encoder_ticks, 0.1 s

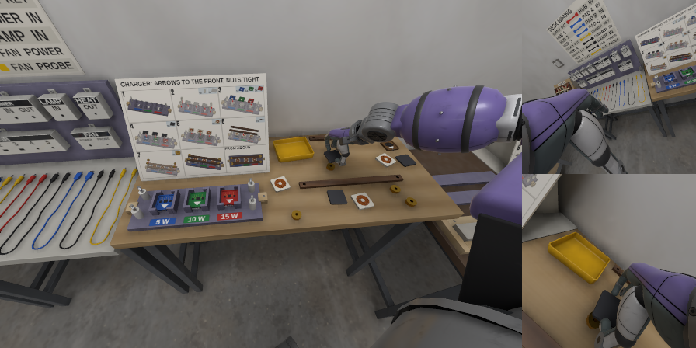R joints 87 92 -90 104 52 -36 52, 428 -496 43, -3 -1 -100, 95 -30 -3, 28, tips 17 18 107, 16 77 108, 6 45 63, -10 43 56. L joints 125 116 -45 138 113 -95 27, 240 360 377, 0 0 -100, -100 0 0, 96, tips 15 12 123, 21 -106 124, 4 -106 125, -13 -107 122. Torso joints 440. Base. Head -32 49. Camera 149 -41 501, 56 -35 -75, -53 -85 0
3038,3099,1022,3231,2637,1640,2640,28,17,18,107,16,77,108,6,45,63,-10,43,56,3470,3364,1534,3614,3328,971,2360,96,15,12,123,21,-106,124,4,-106,125,-13,-107,122,440,0,0,2048,1687,2602

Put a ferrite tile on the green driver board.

3039,3076,1047,3334,2565,1524,2759,13,17,29,104,18,65,104,6,45,63,-10,43,56,3470,3365,1533,3614,3328,971,2359,96,15,12,123,21,-106,124,4,-106,125,-13,-107,122,440,0,0,2048,1688,2601
